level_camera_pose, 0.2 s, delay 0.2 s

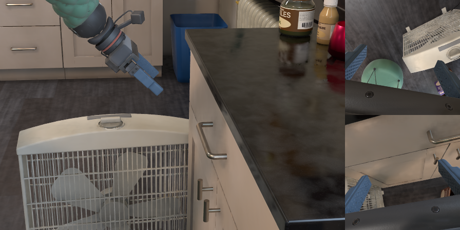R -38 419 1217, 71 70 7, 10 0 -99, 110. L -407 332 1819, 0 100 0, 86 0 -51, 110. Camera 558, 0 38 92, 100 -1 0
R491605554571570507510500401110 L398583705500600500586500449110

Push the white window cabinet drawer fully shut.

R490604554570571507510500401110
